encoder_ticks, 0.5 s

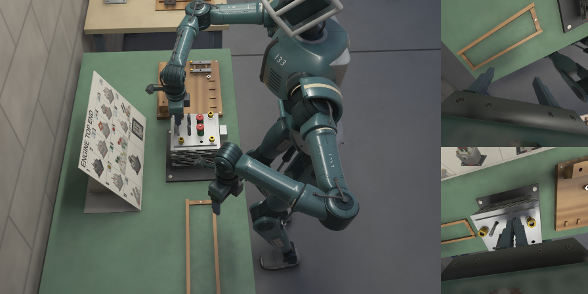R joints 86 9 -90 87 86 -89 77, 443 29 157, 0 0 -100, 0 -100 0, 6. L joints 123 97 -115 128 -88 98 -9, 300 396 212, 0 -1 -100, -66 -75 1, 82. Torso joints 439. Base. Camera 367 1119 1382, -4 -62 -79, -100 6 1
3028,2152,1020,3033,3028,1035,2929,6,3443,3151,740,3507,1048,3162,1948,82,439,0,0,2048

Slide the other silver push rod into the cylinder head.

3021,2151,1016,3032,3021,1041,2929,3,3443,3151,740,3507,1048,3162,1948,82,439,0,0,2048
